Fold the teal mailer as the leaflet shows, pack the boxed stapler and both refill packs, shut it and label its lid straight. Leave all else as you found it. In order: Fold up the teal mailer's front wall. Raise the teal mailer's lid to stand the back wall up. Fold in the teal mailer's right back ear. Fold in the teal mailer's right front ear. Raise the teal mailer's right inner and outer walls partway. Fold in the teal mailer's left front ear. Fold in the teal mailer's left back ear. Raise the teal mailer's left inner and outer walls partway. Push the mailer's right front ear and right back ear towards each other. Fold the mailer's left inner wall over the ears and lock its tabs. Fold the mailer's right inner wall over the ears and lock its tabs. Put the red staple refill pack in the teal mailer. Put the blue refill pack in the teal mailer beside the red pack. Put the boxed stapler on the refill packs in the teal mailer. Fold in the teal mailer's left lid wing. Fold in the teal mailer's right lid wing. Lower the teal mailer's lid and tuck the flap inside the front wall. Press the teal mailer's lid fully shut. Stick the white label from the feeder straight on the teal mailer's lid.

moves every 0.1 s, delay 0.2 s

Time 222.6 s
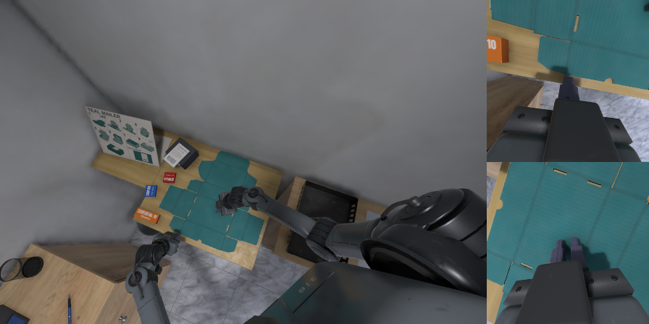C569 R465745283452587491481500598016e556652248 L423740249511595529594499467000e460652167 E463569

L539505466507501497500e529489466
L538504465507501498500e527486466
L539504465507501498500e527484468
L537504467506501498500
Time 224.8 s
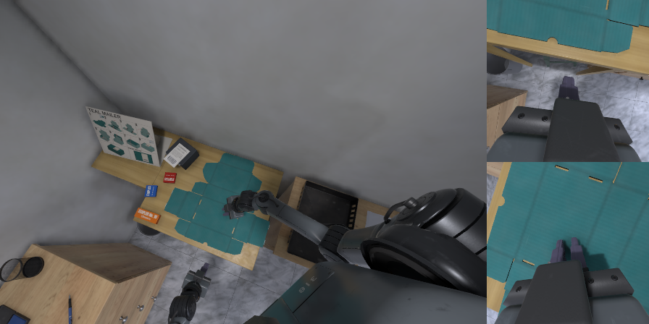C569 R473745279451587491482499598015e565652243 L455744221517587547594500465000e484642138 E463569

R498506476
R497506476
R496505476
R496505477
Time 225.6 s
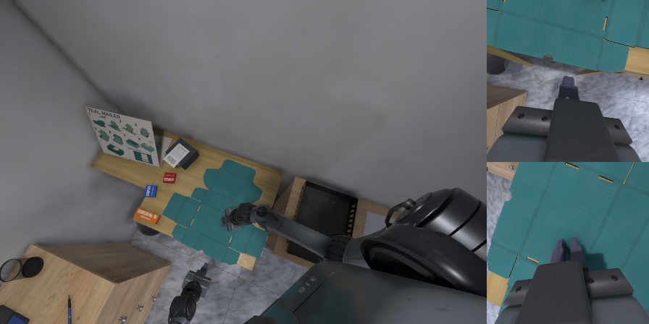C569 R472745266452587492482499598015e567651236 L455744221517587547594500465000e484642138 E463569

hold
R500505495 L497510506500503500500
L495519514500505500500
L495517517
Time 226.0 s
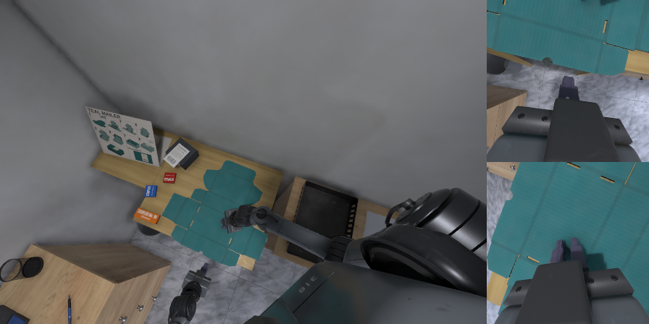C569 R472745265452587492481499598015e567651235 L455744221517587547594500465000e484642138 E463569

L500511512500502500500
L503499508
L503486507500500500500
L506475512499500500500
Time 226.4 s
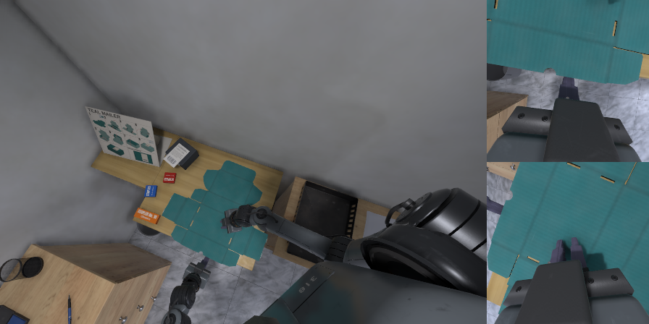C569 R472745265452587492481499598016e567651235 L454751227520587546592500461000e478646145 E463569

L509468520498500501500
L513468529494500503500
L515475534489500504500
R501505496 L516485537488500505500
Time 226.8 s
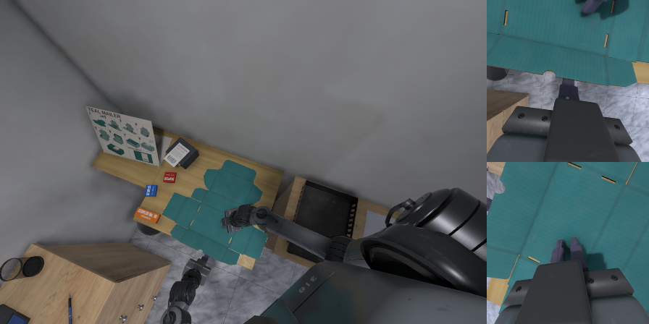C569 R472745265452588492482499598015e567651236 L455744230519588544592500460000e481645144 E463569

L516494537489500505500
L515504533
L512512528500500500500
L510516520503500499500
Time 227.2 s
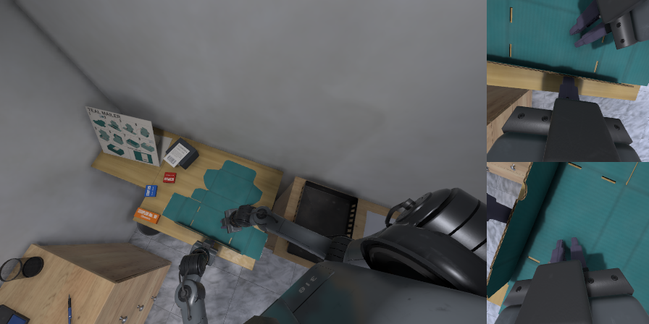C569 R472745265452587492481499598015e567651235 L462735246512595527592500460000e480648152 E463569

L507515514505500498500
L506511510505500498500
hold
hold
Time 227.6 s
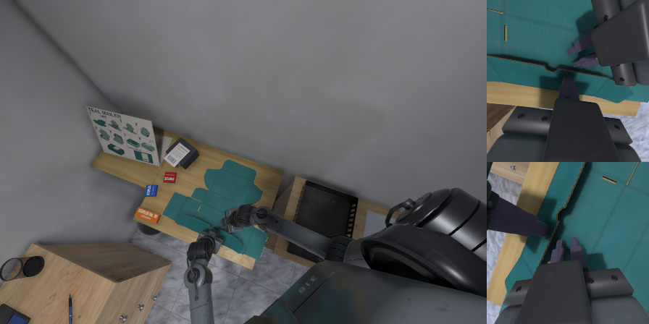C569 R472745265452587492482499598015e567651236 L465740254513595530592500460000e479649159 E463569

hold
hold
hold
L500489496498500500500e506498494
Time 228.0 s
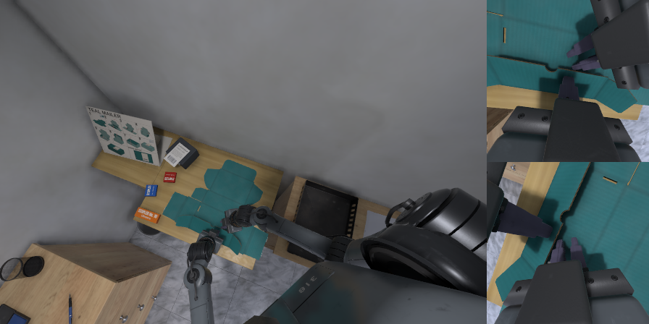C569 R472745264452587492481499598015e567651236 L465741255513594531592500460000e479649159 E463569

L495474486497500501510e509495484
L490467483495500502507
R502503499 L485466487494500503526
R508489502e506498493 L476475501
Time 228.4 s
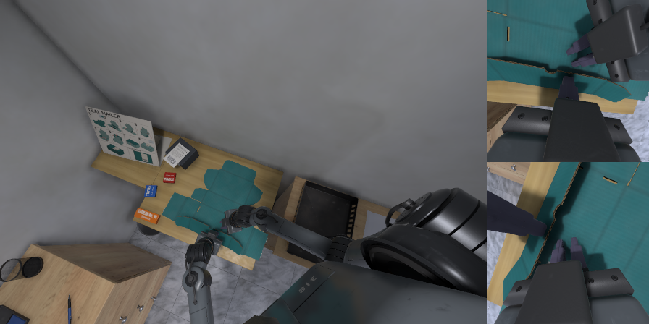C569 R471745264452587491481500598015e567651235 L464735252513595529592500460000e481648156 E463569

R515475508499502498509e514497488 L469488511499500500540
R521476521497507495500e510498492 L470502521499500500540
R527487532495512491518e501499497 L475515526500500500540
R530496537493515487500 L484527527500500500540
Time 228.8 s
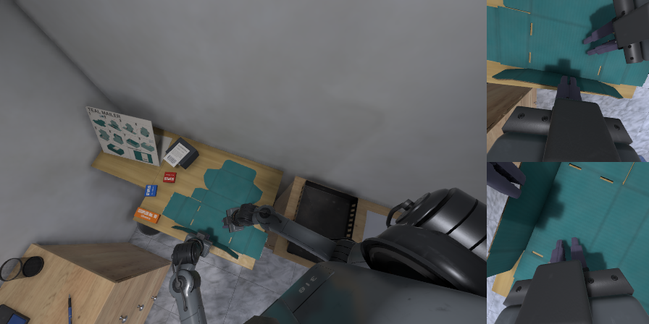C569 R474742265453588491482500598016e570650233 L456725250510597524592500460004e481649158 E463569

R532502538493518486520 L494535524500500500528
R532504540494519486500 L498534517
R533505539495519485510 L500527509
R532505539497519485500 L500520503
